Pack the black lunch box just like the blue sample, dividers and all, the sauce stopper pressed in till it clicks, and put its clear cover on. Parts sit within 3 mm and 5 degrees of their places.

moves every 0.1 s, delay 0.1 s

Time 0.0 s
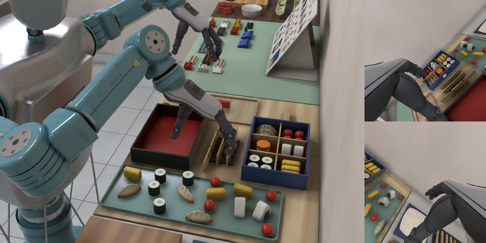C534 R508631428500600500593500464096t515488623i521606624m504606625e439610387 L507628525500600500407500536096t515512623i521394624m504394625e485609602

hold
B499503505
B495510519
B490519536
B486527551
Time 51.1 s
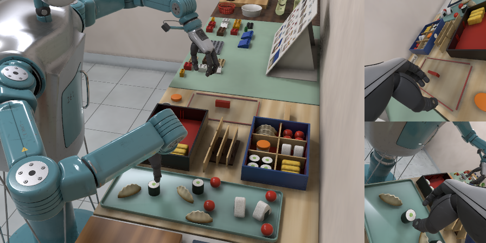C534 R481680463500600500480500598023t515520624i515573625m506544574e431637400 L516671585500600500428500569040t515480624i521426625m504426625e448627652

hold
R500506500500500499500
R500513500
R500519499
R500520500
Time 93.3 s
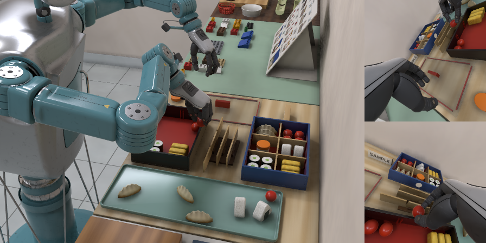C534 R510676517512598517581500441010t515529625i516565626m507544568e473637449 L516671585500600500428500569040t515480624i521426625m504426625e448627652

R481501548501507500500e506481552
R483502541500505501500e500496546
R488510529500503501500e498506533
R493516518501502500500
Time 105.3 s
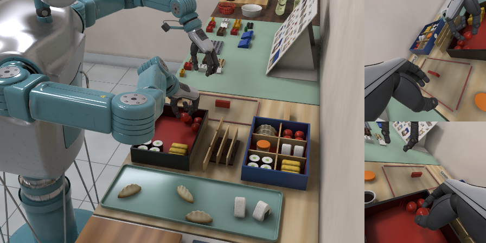C534 R500683534494598520595500530011t515529624i515565625m507544569e472627444 L516671585500600500428500569040t515480624i521426625m504426625e448627652

R500506500
R500511499499499500500
R500515500
R500516500
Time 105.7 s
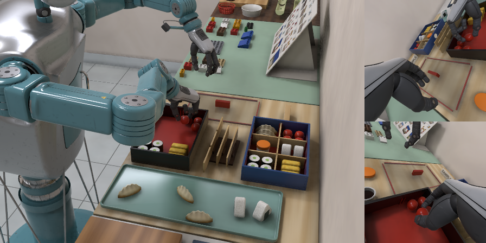C534 R500686534493598518595500531011t515529624i515565625m507544569e472629444 L516671585500600500428500569040t515480624i521426625m504426625e448627652

R500513500
R501508500t499503500i500498500
R500504500t500501500i500499500
Rt500499500i500501500
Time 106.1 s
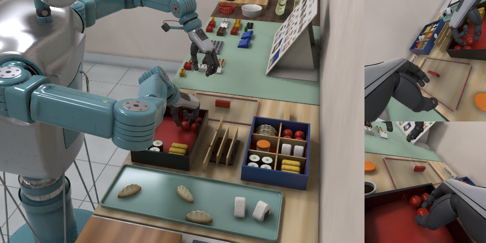C534 R500691534493598518595501531011t515529624i515565625m507544569e472632445 L516671585500600500428500569040t515480624i521426625m504426625e448627652

Rt500498500
Ri500502500
Ri500501500
hold
Rt500499500m500500502
R501499500i500501500
R501496500
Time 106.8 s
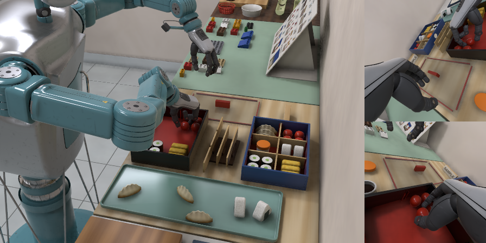C534 R500691534494598518595500531014t515527624i515567625m507544569e472632444 L516671585500600500428500569040t515480624i521426625m504426625e448627652

R500492500t500499500m499500502
R500489500m499500502
R500487500
R500488500m500500502
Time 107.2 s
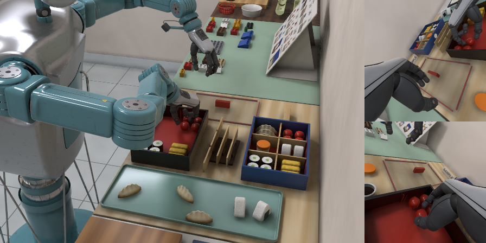C534 R500688534494598518595500531015t515526624i515568625m506544572e472631444 L516671585500600500428500569040t515480624i521426625m504426625e448627652

R500492500
R500496500m500500502
hold
hold
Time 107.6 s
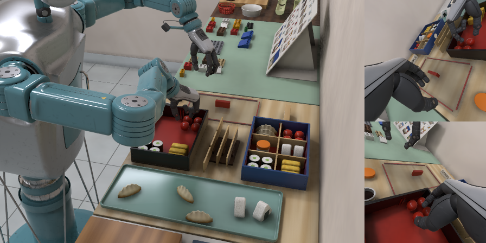C534 R500684534493598518595501531015t515526624i515568625m506544574e472629444 L516671585500600500428500569040t515480624i521426625m504426625e448627652

hold
R500493500e500493500
R500487498t501503500i500497500e499488498
R500486489499499499500t501505500i500495500
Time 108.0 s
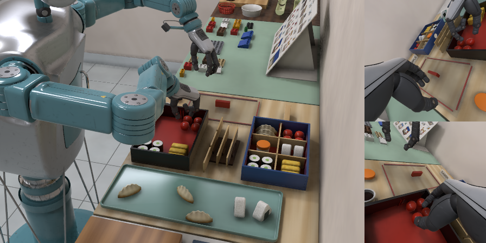C534 R500682534494598518595500531015t515526624i515568625m506544574e472628444 L516671585500600500428500569040t515480624i521426625m504426625e448627652

R500489478499497499500t500505500
R500494462498495499500t500503499i500497499
R500499450497494498500t501512497i502488497m500500498
R500501443496493498500t500502499i500497499m500500499e471493450
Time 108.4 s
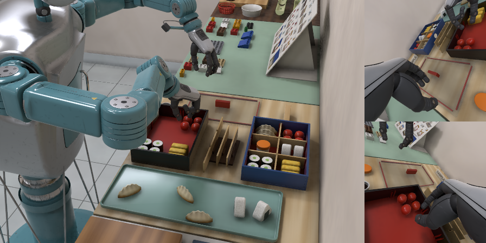C534 R500678521495599516593499536007t515531624i516563625m506544574e469624435 L516671585500600500428500569040t515480624i521426625m504426625e448627652

R499501441496492498500t501508498i501491498m500500498e466492452
R500501440496492498500t499495502i498505502m500500501e462494455
R500501440496493498500t500501500i500499500m500499500e459496459
R500501440495493498500t499494502i499506502m500500502
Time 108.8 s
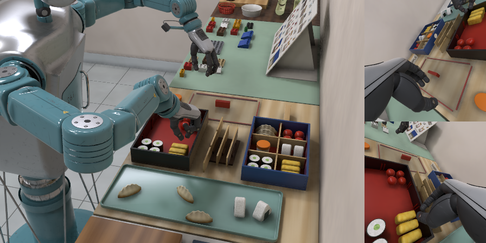C534 R500679496497599510589498546000t516536623i516558625m506544573e454622414 L516671585500600500428500569040t515480624i521426625m504426625e448627652

R499501441495492498500m500500501
R500501445496493499500
R500501451497494499500
R500501460497495499500
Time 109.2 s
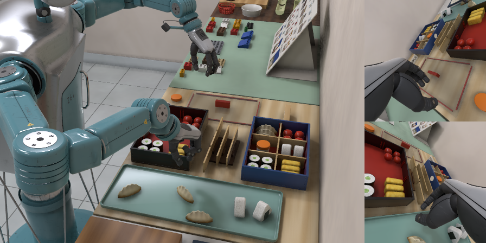C534 R500679471499600504583499555006t515531625i516562626m506543574e436622401 L516671585500600500428500569040t515480624i521426625m504426625e448627652

R500501469497496499500
R501501479498497499500
R500501488
R500500494499499500500
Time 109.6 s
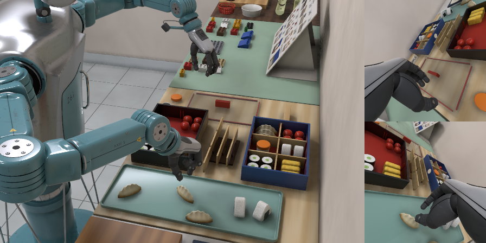C534 R500680459500600501580499560007t515531625i516562626m506543574e427623397 L516671585500600500428500569040t515480624i521426625m504426625e448627652

hold
hold
hold
R500506501
R500513501e504500502
